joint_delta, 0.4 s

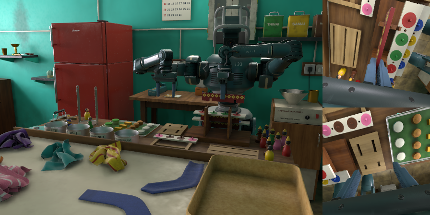R joints 98 73 -79 125 -77 104 -125, 343 -293 212, 0 0 -100, 0 -100 0, 74. L joints 115 18 -98 98 113 -88 -13, 407 18 234, 1 1 -100, -100 1 -1, 5. Torso joints 328. Base. Camera 1738 170 475, -92 -32 -22, -33 94 1

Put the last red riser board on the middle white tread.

L495489500565495530570495 B500500500
